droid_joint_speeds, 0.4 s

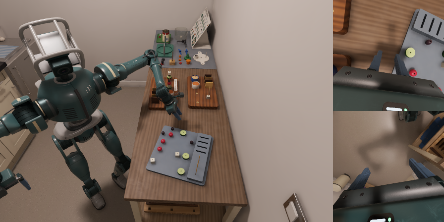R joints 145 87 -122 115 102 -109 29, 333 -417 233, 0 0 -100, 0 100 0, 110. L joints 85 96 -97 127 -128 71 77, 382 465 83, 40 31 -86, 61 -79 -1, 36. Torso joints 395. Base. Camera 976 -233 1011, -51 50 -70, 70 72 0

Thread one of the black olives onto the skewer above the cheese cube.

[0.00, 0.00, 0.00, 0.01, 0.00, 0.00, 0.00, 0.00, -0.14, -0.40, -0.01, 0.17, -0.19, 0.20, 0.50, 0.68, 0.000, 0.000, 0.000, 0.000]
